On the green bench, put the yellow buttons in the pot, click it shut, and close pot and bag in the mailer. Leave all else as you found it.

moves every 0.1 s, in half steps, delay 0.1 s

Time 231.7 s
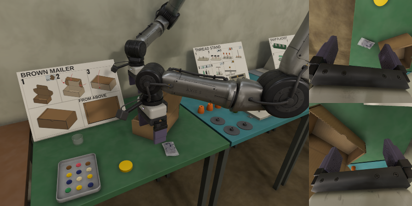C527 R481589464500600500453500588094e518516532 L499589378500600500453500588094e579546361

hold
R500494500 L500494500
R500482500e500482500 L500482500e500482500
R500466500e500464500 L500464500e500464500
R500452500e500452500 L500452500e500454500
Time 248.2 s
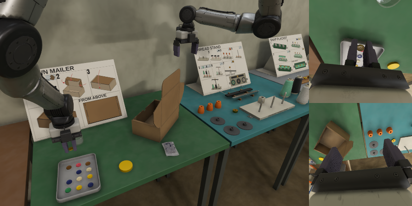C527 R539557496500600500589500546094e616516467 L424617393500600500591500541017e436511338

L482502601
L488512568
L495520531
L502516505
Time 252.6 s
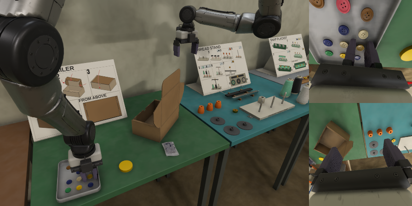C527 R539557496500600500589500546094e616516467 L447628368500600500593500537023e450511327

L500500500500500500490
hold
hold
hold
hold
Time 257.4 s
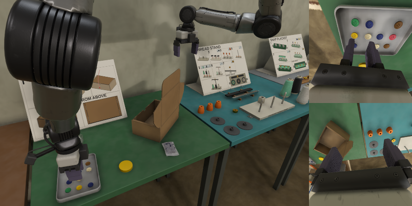C527 R539557496500600500589500546094e616516467 L441617359500600500474500597028e471508317

hold
hold
hold
L500500500
L500504500500498500500
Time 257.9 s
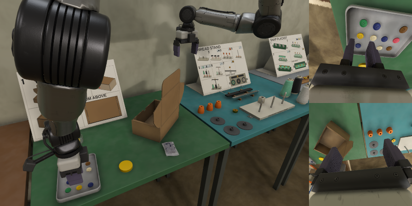C527 R539557496500600500589500546094e616516467 L441617356500600500469500595028e474508316

L501518498500494500500
L501532498499490502500
L501538498
L500534500500496500500
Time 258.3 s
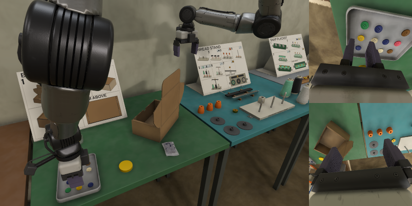C527 R539557496500600500589500546094e616516467 L442620356500600500465500594028e475510318

L498526499
L500520500
L500514500
L500510500
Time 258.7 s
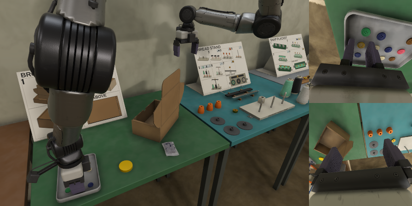C527 R539557496500600500589500546094e616516467 L441626356500600500463500593028e474513322

L500508500
L500506500
hold
hold
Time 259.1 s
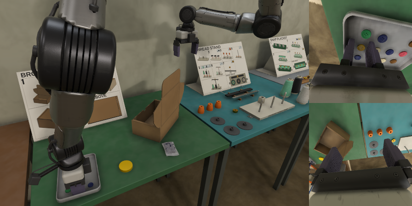C527 R539557496500600500589500546094e616516467 L442628356500600500463500593028e474514324

L500500500500500500485
hold
hold
hold
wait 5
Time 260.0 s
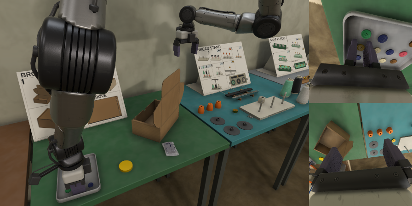C527 R539557496500600500589500546094e616516467 L442628356500600500463500593017e474514324

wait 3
L500484500
L498466504500504500500
L492454520500518500500
L484454544500534500500e466484483
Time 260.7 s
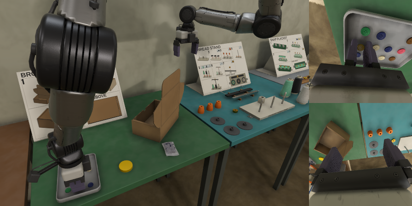C527 R539557496500600500589500546094e616516467 L441625356500600500464500593017e475512321

L477468567500550500500
L471486579500560500500
L470496586500564500500
L470498586500566500500
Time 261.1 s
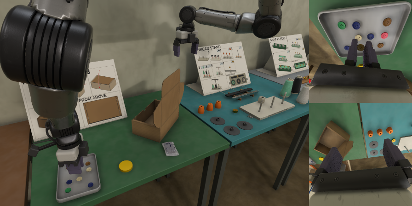C527 R539557496500600500589500546094e616516467 L437618368500600500496500600016e465511321

L470498581501566498500
L469498583501564498500
L469498583500564500500
L470498586500566500500
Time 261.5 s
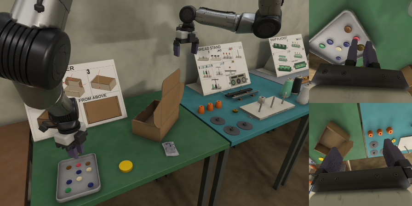C527 R539557496500600500589500546094e616516467 L431618386500600500542500591016e451514331

L471498584500566500500
L471500584500564500500
L472502580500562500500
L474506572500556500500
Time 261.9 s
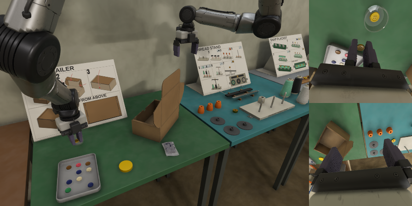C527 R539557496500600500589500546094e616516467 L424617403500600500579500561016e440516345

L483514547500536500500
L494520521500516500500
L501516503
hold
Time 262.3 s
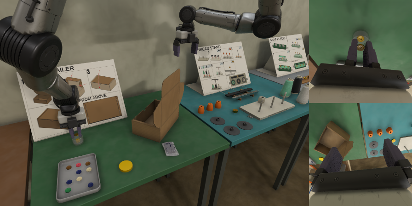C527 R539557496500600500589500546094e616516467 L420620414500600500593500537016e436517357

L500500500500500500500
hold
L502500501500500500511
hold
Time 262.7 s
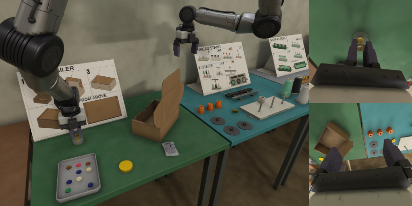C527 R539557496500600500589500546094e616516467 L420621414500600500593500536016e436518357

hold
hold
L501498498
L507488495
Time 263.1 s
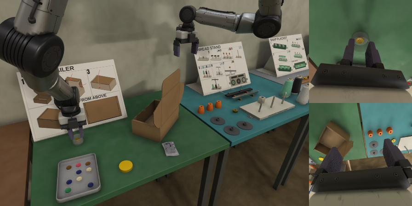C527 R539557496500600500589500546094e616516467 L420621414500600500593500536027e436518357

L517478489500500500538
L545480469
L575490451
L594498440
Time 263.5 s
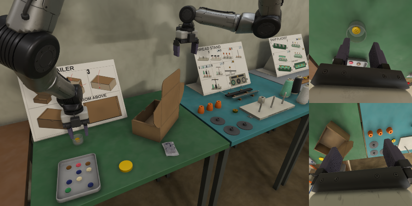C527 R539557496500600500589500546094e616516467 L427617410500600500593500536050e436516351

L595500441
L590500443
L593502442
L594502440
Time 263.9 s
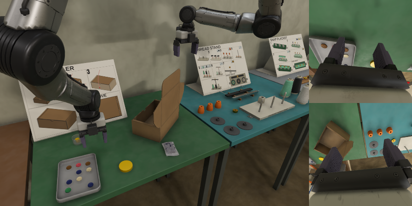C527 R539557496500600500589500546094e616516467 L446617397500600500593500536065e445515339

L593500442
L591500441
L587500444
L576500453
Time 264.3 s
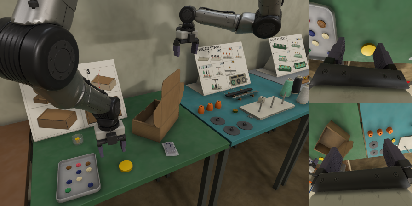C527 R539557496500600500589500546094e616516467 L466617385500600500593500536065e455514329

L556500466
L527500482
hold
hold
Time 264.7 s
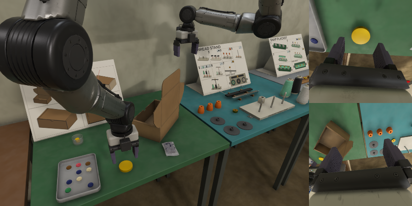C527 R539557496500600500589500546094e616516467 L475617379500600500593500536065e463512324

hold
hold
L502518501
L502536501
L504544502
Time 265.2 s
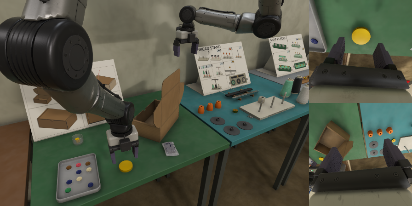C527 R539557496500600500589500546094e616516467 L475618379500600500593500536065e463513324

L499538502
L500528500
L500520500
L501516498
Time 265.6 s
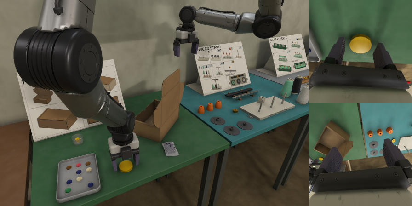C527 R539557496500600500589500546094e616516467 L475626380500600500593500536065e465516329

L500512500
hold
hold
L500500500500500500471
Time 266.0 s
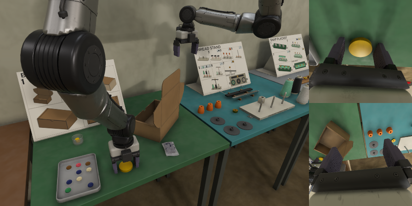C527 R539557496500600500589500546094e616516467 L475629380500600500593500536065e466517331

hold
hold
hold
hold
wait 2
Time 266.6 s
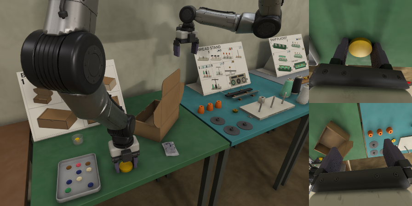C527 R539557496500600500589500546094e616516467 L475629380500600500593500536048e466517331

hold
hold
hold
L500482500e485492490
L497464501e480484478
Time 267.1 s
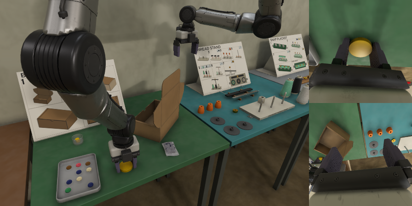C527 R539557496500600500589500546094e616516467 L476629380500600500593500536047e466517331

L482448509
L465442520
L440452539
L423470550
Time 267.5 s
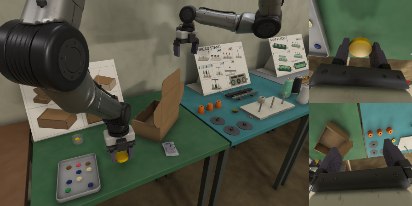C527 R539557496500600500589500546094e616516467 L471618382500600500593500536047e460514326

L412482558
L410484557
L411484555
L411484555
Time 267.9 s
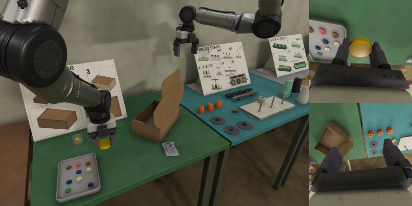C527 R539557496500600500589500546094e616516467 L453614394500600500593500536047e449513332

L411486555
L411486555
L413484556
L415484556
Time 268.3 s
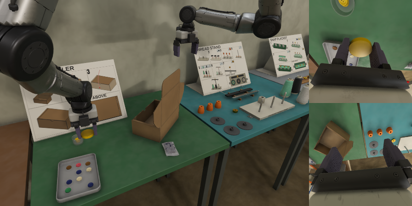C527 R539557496500600500589500546094e616516467 L434610405500600500593500536047e439513340

L430486545
L448490532
L474496516
hold
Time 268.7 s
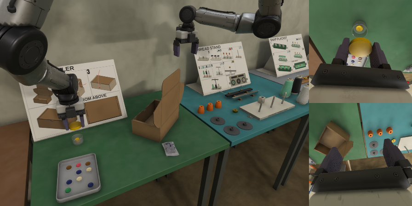C527 R539557496500600500589500546094e616516467 L421608413500600500593500536047e432513348

hold
hold
L500526500
L502550501
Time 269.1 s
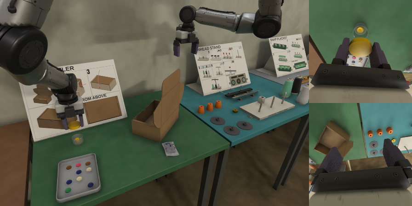C527 R539557496500600500589500546094e616516467 L420608414500600500593500536047e432513349

L504560500
L500552500500500500500
L498536499
L500520500
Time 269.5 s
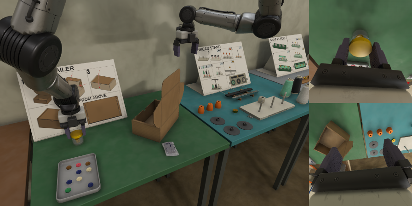C527 R539557496500600500589500546094e616516467 L420620414500600500593500536047e436517356

L501514498
L500512500
L500512500
L501516498
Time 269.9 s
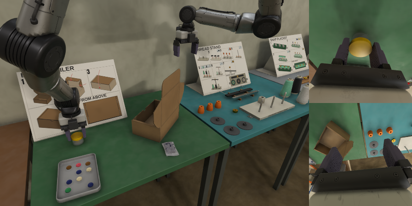C527 R539557496500600500589500546094e616516467 L420622414500600500593500536047e437518358

L503520499
L503518499
L503514499
L504514497
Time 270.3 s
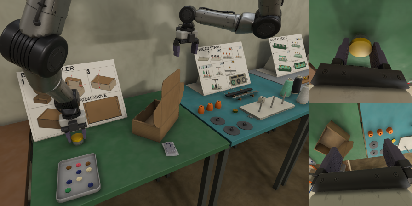C527 R539557496500600500589500546094e616516467 L420624414500600500593500536047e437519360

hold
hold
L504496497
L508474497
L522446505500506500500
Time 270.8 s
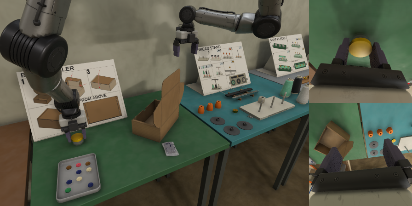C527 R539557496500600500589500546094e616516467 L420624414500600500593500536047e437519359

L541428512500514500500
L574434522501522498500
L599448526501528498500
L609456529500532500500
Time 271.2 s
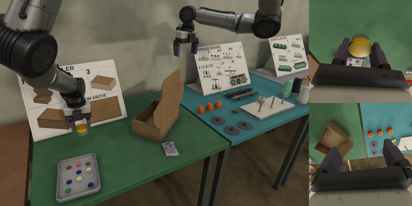C527 R539557496500600500589500546094e616516467 L429611416500600500596500528047e435516351

L609460529500534500500
L610466532498534499500
L611472532498534499500
L614476532500532500500
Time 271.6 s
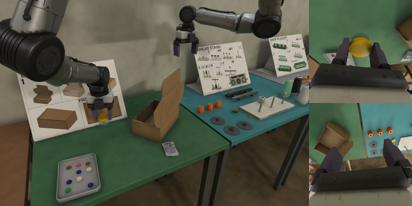C527 R539557496500600500589500546094e616516467 L451603422500600500600500505047e440518351

L613482529500532500500
L612490531501532498500
L613496533501532498500
L614500532500532500500e548524551
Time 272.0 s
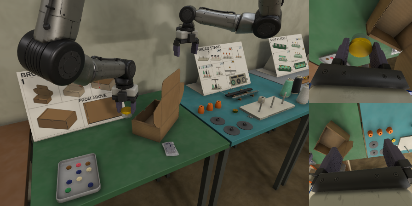C527 R539557496500600500589500546094e616516467 L475599429500600500598500481047e448523358

L607502528500530500500
L572508521500522500500
L536514509
L510512503500504500500
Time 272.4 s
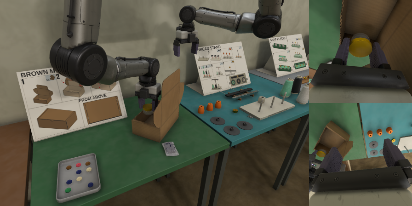C527 R539557496500600500589500546094e616516467 L496600435500600500592500462047e458527367

hold
hold
hold
L501516498
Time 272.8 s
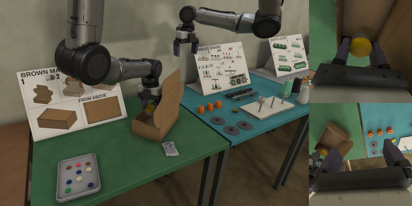C527 R539557496500600500589500546094e616516467 L497601435500600500592500460047e459528368

L504532497
L506550496
L505560498
L503564499
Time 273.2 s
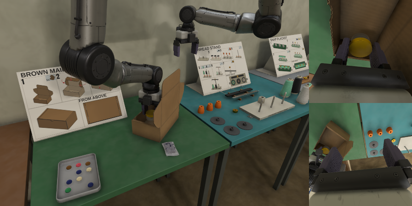C527 R539557496500600500589500546094e616516467 L498609435500600500592500460047e461528370

L500558500
L500546500
L500534500
L502522501
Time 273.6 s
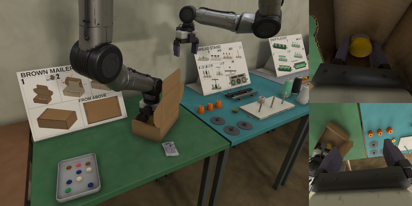C527 R539557496500600500589500546094e616516467 L498620435500600500592500460047e465529374

L501512498500500500511
L501506498
hold
L500500500
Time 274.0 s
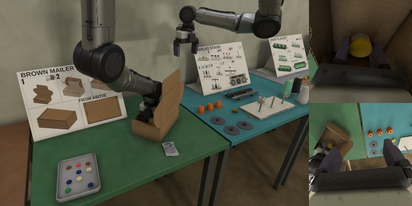C527 R539557496500600500589500546094e616516467 L498623435500600500592500460047e467529376

hold
hold
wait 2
L500480500
L498460499
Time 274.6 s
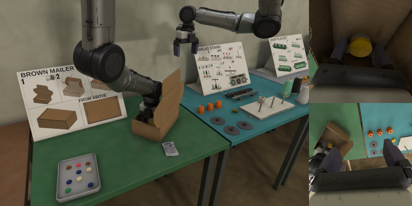C527 R539557496500600500589500546094e616516467 L498623435500600500592500460058e467529376

L493436496500498500500
L483422494501496498514
L458422481504492500500
L430436466507488499500
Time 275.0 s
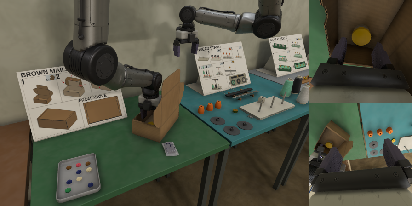C527 R539557496500600500589500546094e616516467 L497610434501600500592500461058e462528369

L411448454507486499500
L407456450509484500500
L412462439509482500500e428452421
L424466425510480498500
